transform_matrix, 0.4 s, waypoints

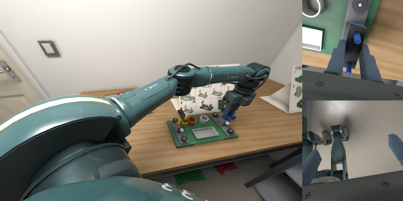R 329 -319 321, 0 0 -100, 0 -100 0, 110. L 622 91 114, 1 1 -100, 86 -51 0, 23. Base. Head 49 37. Camera 86 66 467, 52 61 -60, 76 -65 0
right matrix: 1.000 0.001 0.001 0.329 0.001 -1.000 0.000 -0.319 0.001 0.000 -1.000 0.321; gripper: 0.110
left matrix: 0.511 0.859 0.005 0.622 0.859 -0.511 0.007 0.091 0.009 0.001 -1.000 0.114; gripper: 0.023
base: 0.000 0.000 0.000
head: 0.862 0.648

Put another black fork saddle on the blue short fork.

right matrix: 1.000 0.001 0.000 0.329 0.001 -1.000 0.000 -0.319 0.000 0.000 -1.000 0.322
left matrix: 0.511 0.859 0.005 0.622 0.859 -0.511 0.008 0.091 0.009 0.000 -1.000 0.113; gripper: 0.035
